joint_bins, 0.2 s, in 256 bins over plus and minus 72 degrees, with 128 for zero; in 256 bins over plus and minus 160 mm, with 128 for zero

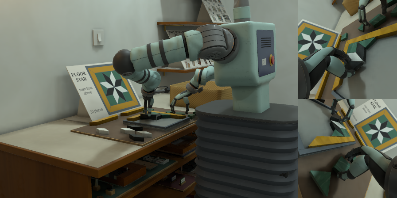R joints 43 67 -69 129 41 -65 81, 388 -178 35, 1 0 -100, 91 41 1, 49, tips 12 9 105, 20 70 105, 5 70 105. L joints 73 42 -86 106 56 -54 67, 454 13 54, 0 0 -100, -70 71 0, 27, tips 11 -20 104, 20 -59 105, 5 -59 105. Torso joints 267. Base. Camera -441 1390 423, 54 -83 -18, -84 -54 0

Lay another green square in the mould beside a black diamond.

127 127 128 127 127 129 128 156 128 128 128 128 128 128 128 128 128 128 127 128 126 128 129 127 38 128 128 128 128 128 128 128 128 128 128 128 128 128
